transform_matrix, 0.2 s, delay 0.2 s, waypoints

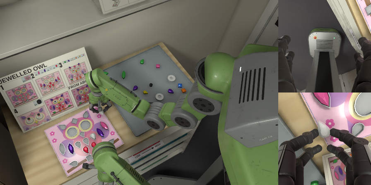R 497 -353 52, 0 0 -100, 96 29 0, 19, tips 18 -17 146, 18 17 147, -18 12 145, -18 -14 145. L 389 6 135, 0 0 -100, 0 -100 0, 126, tips 18 74 147, 18 -74 147, -18 -74 147, -18 74 147. Base. Camera 291 284 1224, 2 -54 -84, -99 -11 5
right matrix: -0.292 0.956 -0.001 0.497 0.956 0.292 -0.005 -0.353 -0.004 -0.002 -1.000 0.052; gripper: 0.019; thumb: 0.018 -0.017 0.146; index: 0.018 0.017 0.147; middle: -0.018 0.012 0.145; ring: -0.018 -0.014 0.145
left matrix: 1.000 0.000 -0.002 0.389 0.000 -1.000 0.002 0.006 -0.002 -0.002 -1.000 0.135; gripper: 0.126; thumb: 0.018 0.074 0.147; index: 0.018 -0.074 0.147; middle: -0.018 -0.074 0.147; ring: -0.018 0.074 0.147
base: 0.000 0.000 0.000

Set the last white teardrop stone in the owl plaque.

right matrix: -0.245 0.970 0.000 0.545 0.970 0.245 0.000 -0.238 0.000 0.000 -1.000 0.052; gripper: 0.004; thumb: 0.018 -0.014 0.145; index: 0.018 0.013 0.145; middle: -0.018 0.013 0.145; ring: -0.018 -0.013 0.145
left matrix: 1.000 0.001 -0.002 0.389 0.001 -1.000 0.001 0.006 -0.002 -0.001 -1.000 0.135
